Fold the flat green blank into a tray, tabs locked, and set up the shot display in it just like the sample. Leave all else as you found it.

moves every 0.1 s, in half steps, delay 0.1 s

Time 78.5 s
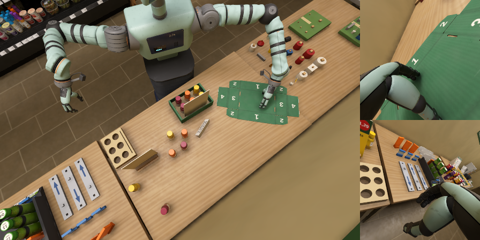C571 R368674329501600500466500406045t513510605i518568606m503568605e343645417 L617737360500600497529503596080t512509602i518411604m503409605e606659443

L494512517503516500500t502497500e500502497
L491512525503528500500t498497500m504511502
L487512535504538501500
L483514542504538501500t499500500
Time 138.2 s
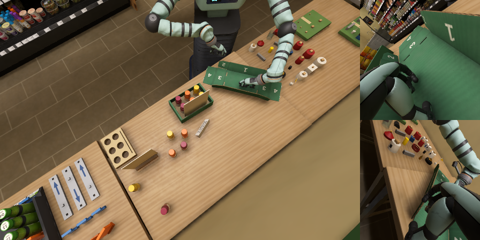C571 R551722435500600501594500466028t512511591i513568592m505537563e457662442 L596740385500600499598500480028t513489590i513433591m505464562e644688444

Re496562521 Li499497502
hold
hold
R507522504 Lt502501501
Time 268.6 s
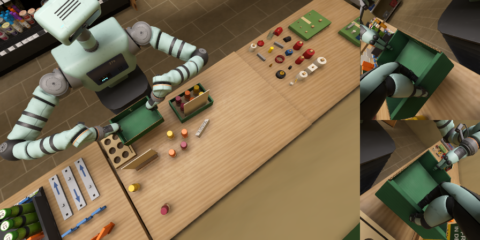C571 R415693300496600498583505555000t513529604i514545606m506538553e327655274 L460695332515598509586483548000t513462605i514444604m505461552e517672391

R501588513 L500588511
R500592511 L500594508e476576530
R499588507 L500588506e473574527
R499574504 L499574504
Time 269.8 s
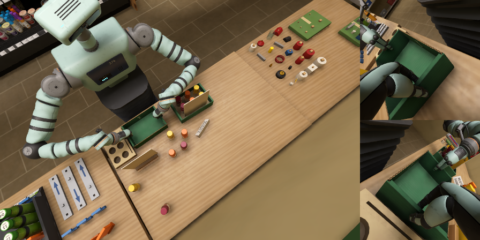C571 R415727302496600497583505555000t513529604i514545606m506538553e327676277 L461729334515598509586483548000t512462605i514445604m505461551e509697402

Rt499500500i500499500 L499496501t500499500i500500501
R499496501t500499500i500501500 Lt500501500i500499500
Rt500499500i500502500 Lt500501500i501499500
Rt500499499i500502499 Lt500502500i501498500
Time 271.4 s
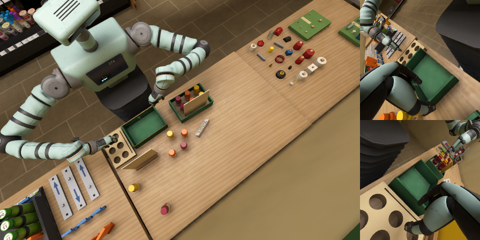C571 R399710289501600500581499558025t512513605i513565605m506536562e310658282 L465691342513599509580485558027t512487605i513431606m505463562e520670401

L572462595497460506500e497448664
L569470589497460506500e474442664
L565472582497462503500e457452650
L571474571497462503500e453494620
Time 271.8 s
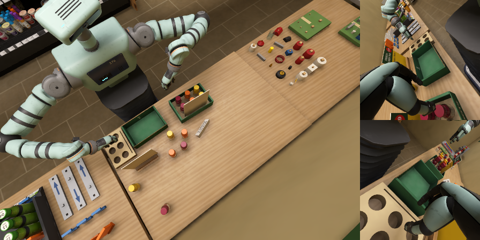C571 R400710289501600500582499558025t512513605i513565605m506536562e310658282 L480683361506600508560490579026t512487605i513435606m505463562e520658436

L585480565497460503500e455538590
L603486555496458501500
L616492543496456501500
L620498533497456500500
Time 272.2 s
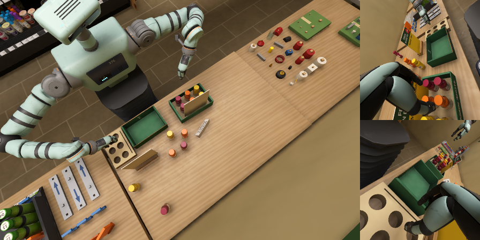C571 R400710289501600501582499558025t512513605i513565605m506536562e310658282 L500679374501600505534495594026t512487605i513435606m505463562e510664457

L620500527496458499500
L606500524496462499500e493522504
L582500520497470497500
L552500513497480497500
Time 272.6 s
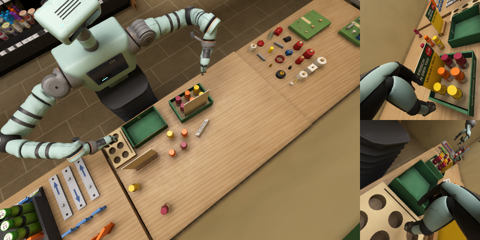C571 R400710289501600500582499558025t512513605i513565605m506536562e310658282 L524679379499600501506499600026t512487605i513435606m505463562e507670461

L523498509
hold
hold
hold
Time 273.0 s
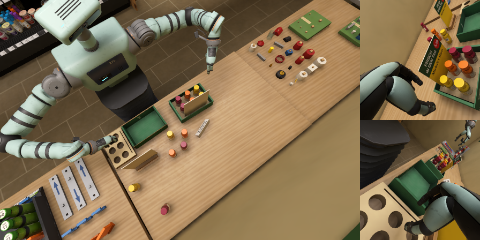C571 R400710289501600500582499558025t512513605i513565605m506536562e310658282 L529679380500600500499500600026t512487605i513435606m505463562e506671461

Lt500501500i500497500m500500501
Lt500511500i500486498m499497511
R499498501 Lt498528496i502472494m498479529
Lt500535491i504465489m498445533
Lt501531487i503470487m499433518
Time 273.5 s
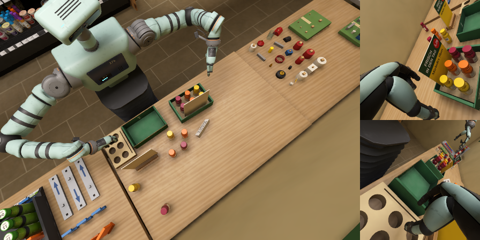C571 R400710289501600500582499558025t512513605i513565605m506536562e310658282 L529679380500600500499500600057t511504604i513415603m504454583e506671461

Lt500520487i504481489
Lt501510491
Lm500489495
Lt501502498i500499499
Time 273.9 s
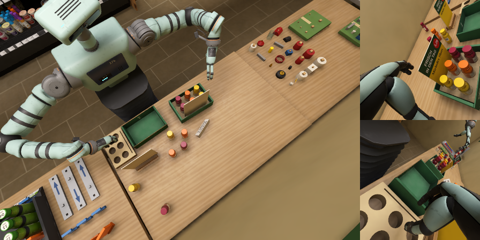C571 R400710289501600500582499558025t512513605i513565605m506536562e310659282 L529679380500600500499500600080t512530590i518391590m503394593e506671461

Rt500499500i500503500m500500501 Lt500501499
Rt500489501i501515499m499504511
Rt499473497i502527495m498523530
Rt500463488i504534489m498555532
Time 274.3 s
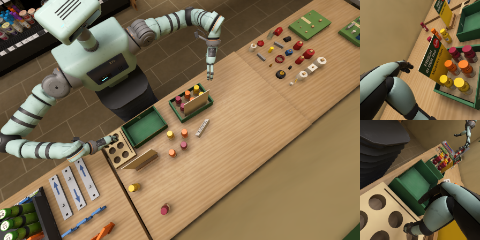C571 R400710289501600500582499558036t512507605i513574605m505538569e310659282 L529679380500600500499500600080t513531589i518390590m503389591e506671461

Rt500469486i504530487m499567517
Rt501480486i504520488m500550501
Ri502510493m500524494
Rt501496496m500511495
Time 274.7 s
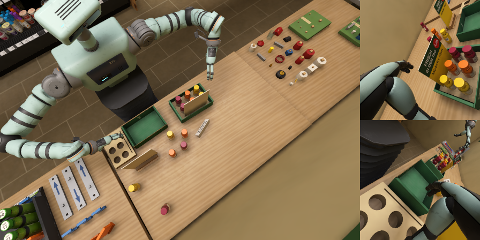C571 R400710289501600500582499558081t512471591i517608591m503603594e310659282 L529679380500600500499500600080t513531589i518390590m503389591e506671461

hold
R501484504t500505505i500495505m500496505
R508462509t500510509i500489509m500489509
R520454517500502500500t500511509i500488509m500488509
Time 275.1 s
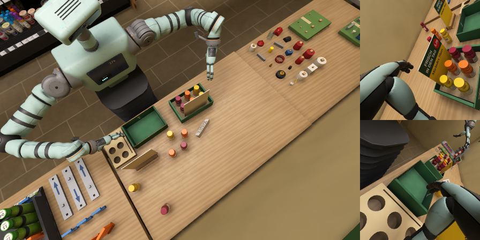C571 R400708289500600500582499558081t513472592i518608592m503607594e310658282 L529679380500600500499500600080t513531589i518390590m503389591e506671461

R532466527t500508506i500486509m500487508
R530482524t500505502i500486507m500487506
R514492511t500504502i500487506m500487504
Rt500505502i500488503m500488502
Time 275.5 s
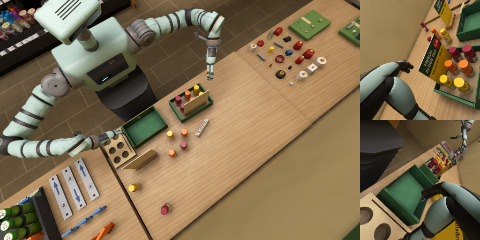C571 R406702294500600500582500557081t513482599i518591603m503591604e315657279 L529679380500600500499500600080t513531589i518390590m503389591e506671461

Rt500506504i500491502m500490501
Rt500507503i500491500m500488500
Rt500509503i500489500m500488500
Rt500513502i500489500m500494500
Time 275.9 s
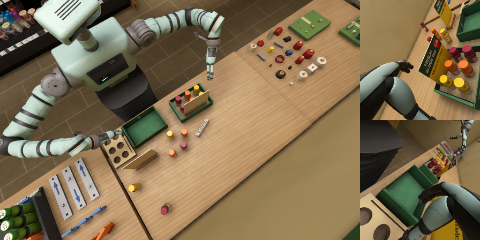C571 R406702294500600500582499557077t513488603i518578605m503577605e316658279 L529679380500600500499500600080t513531589i518390590m503389591e506671461

Rt500513501i500495500m500495500 B500497500
Rt500511500i500497500m500497500 B500487499
Rt500509499 B500474499
Rt500501500i500497500m500498500 B500468499
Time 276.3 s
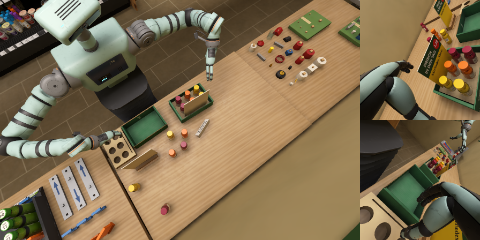C571 R404702292500600500582500557054t513503605i518570605m503570605e314658277 L527680378499600500500500600080t513531589i518390590m503389591e505671460

Rt500510500i500491499m500495499 L486490491 B500473499
Rt500503500i501500500m500499500 B500486499
Rt500509500i500497500m500498500
Rt499500500i500505501m500502501
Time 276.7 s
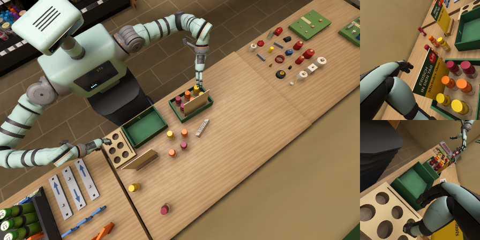C571 R393703284501600501582498557044t513510605i518566605m504567605e305658271 L516678369501600501500499600080t513531589i518390590m503389591e496671453

Rt500499500i500503500m500502500
hold
L486490494501500499500
Rt500499500 L489492494
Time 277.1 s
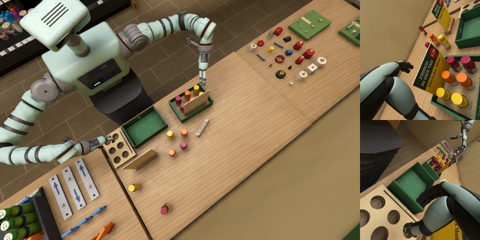C571 R396702287500600500582500557046t513510605i518569605m503569605e305658272 L519680372500600500500500600080t513531589i518390590m503389591e496671453

hold
hold
hold
R500520503
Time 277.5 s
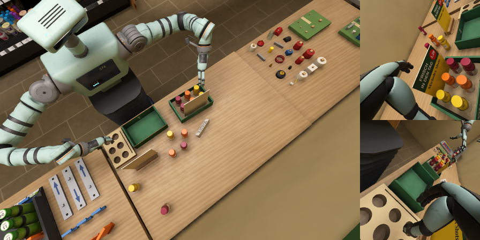C571 R395702286500600500582499557047t513510605i518569605m503569605e305658271 L518679371500600500500500600080t513531589i518390590m503389591e496670453

R499546501
R499570501
R499580501
R500570503
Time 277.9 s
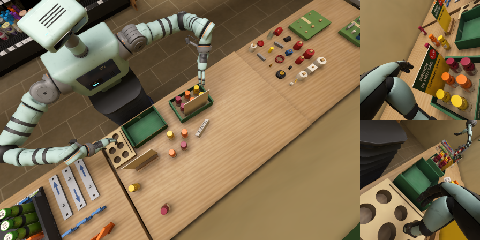C571 R396714286500600501582499557047t513509605i518569605m503569605e305663272 L518679371500600500500500600080t513531589i518390590m503389591e496670453

R499550504
R500526503
R499506501
hold
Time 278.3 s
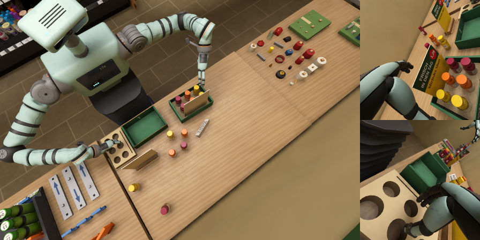C571 R396724287500600501582499557047t513509605i518569605m503569605e306671272 L518679371500600500500500600080t513531589i518390590m503389591e496670453

hold
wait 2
R497524500t500505500i500495500m500495500
R496550499
R496548499t500505500i500495500m500495500
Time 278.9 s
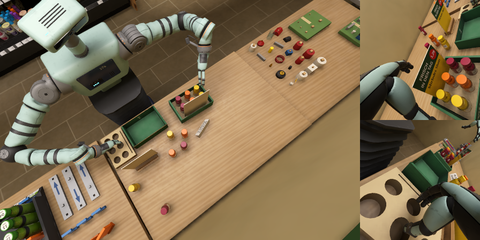C571 R396728287500600501582499557043t513511605i518567605m504567605e306672273 L518679372500600500500500600080t513531589i518390590m503389591e496670453

R497534500t500504500i500495500m500495500
R499520501t500504500i500495500m500495500
R497506503t500504500i500495500m500495500
Rt500505500i500495500m500495500
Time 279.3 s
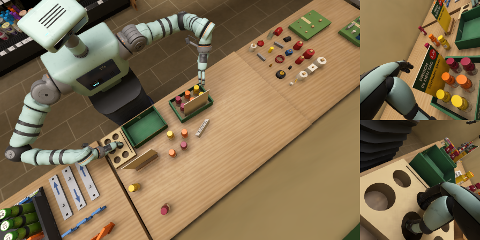C571 R396735286500600501582499557032t513516605i518561605m504561605e307677274 L518679371500600500500500600080t513531589i518390590m503389591e496670453

R499498501t500505500i500495500m500495500
Rt500505500i500495500m500495500
Rt500505500i500495500m500495500
Rt500505500i500495500m500495500
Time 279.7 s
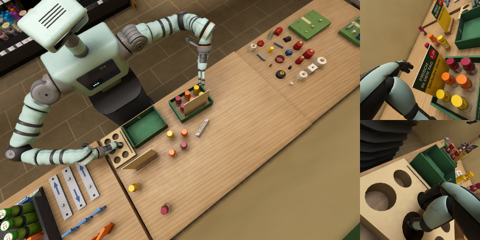C571 R396735286500600500582499557021t513522605i518555605m504555605e306677274 L518679371500600500500500600080t513531589i518390590m503389591e496670453

Rt500505500i500495500m500495500
Rt500505500i500495500m500495500
R497496500t499506500i500495500m500495500
R497492500t500502500i500497500m500499500
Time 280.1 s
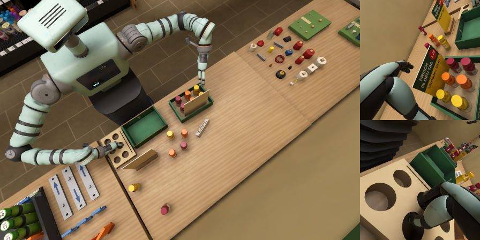C571 R396735286500600500582499557011t513526605i518550606m504550606e306677274 L518679371500600500500500600080t513531589i518390590m503389591e496670453

R499480501t500507498i500497499m500499499
R499438501t501512496i499494497m500497498
R497396500500504500500t501515494i499492496m500495497
R500390503500518500500t501514495i499491496
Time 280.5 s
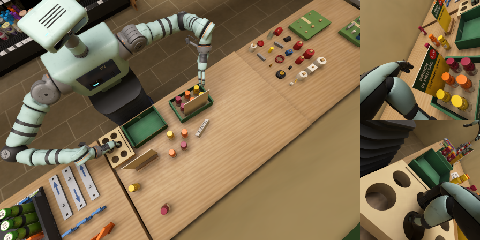C571 R396725286500600500582499557009t513528605i518549605m503550606e306673273 L518679371500600500500500600080t513531589i518390590m503389591e496670453

R507406510500534500500t501514495i500490496m500493497
R527442524500546500500
R547474541501552501500
R556490551503554500500
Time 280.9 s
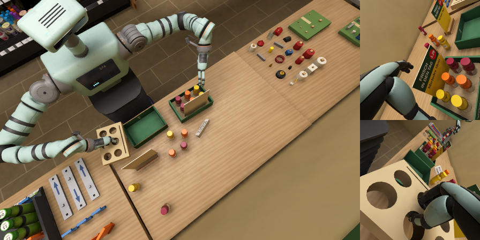C571 R400709290500600499595500532008t513528604i518549605m503549605e305661272 L518679372500600500500500600080t513531589i518390590m503389591e496670453

R559496554501556499500
R559496554501558499500
R559496554501558499500
R559496554501558499500
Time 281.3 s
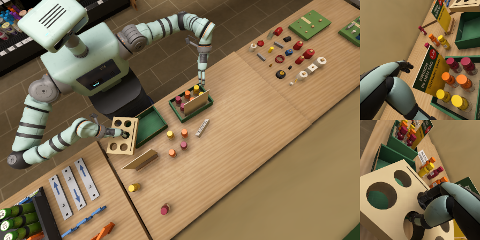C571 R413709301499600501599501490008t513528604i519549605m503549605e323668266 L518679371500600500500500600080t513531589i518390590m503389591e496670453

R559496554500558500500
R558496552500556500500e654504516
R556498551499556499500
R554506548499558499500
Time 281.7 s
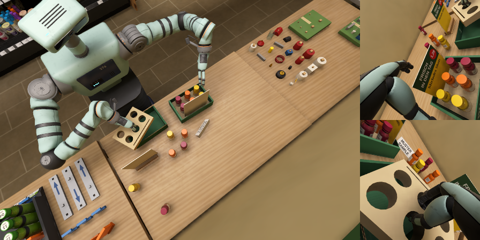C571 R427709312499600501586501449008t513528604i519549605m503549605e355671265 L519679371500600500500500600080t513531589i518390590m503389591e496670453

R545516543500556497500
R524526524500544497500
R504530507501532499500
R497518500501518499500
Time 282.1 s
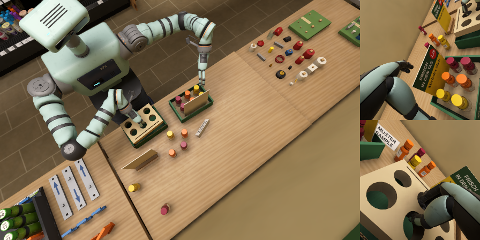C571 R435714320500600500562500422008t513528604i519549605m503549605e381665274 L519679372500600500500500600080t513531589i518390590m503389591e496670453

hold
R497498500
hold
hold
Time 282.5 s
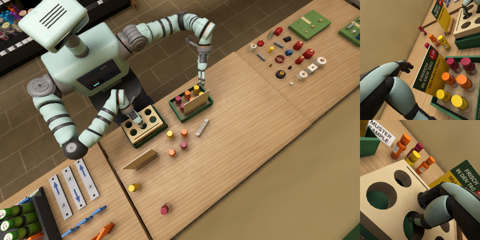C571 R435716319501600500558500419008t513528604i519549605m503549605e383665275 L518679371500600500500500600080t513531589i518390590m503389591e496670453

R499502501496498499500
R499510501492496497500
R496518501493498496500
R496522501
